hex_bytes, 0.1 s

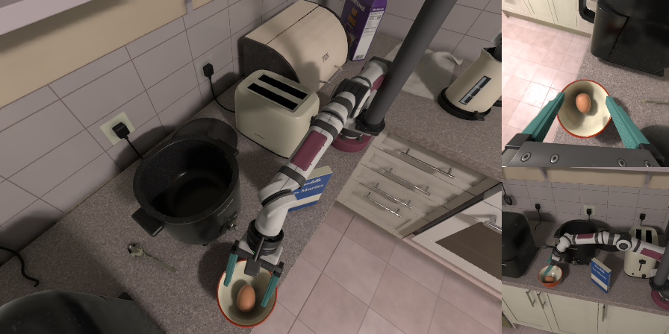R -17 576 60, -24 83 -51, -90 0 43, 80. Camera 726, -1 83 56, 100 1 0

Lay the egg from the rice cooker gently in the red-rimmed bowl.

done
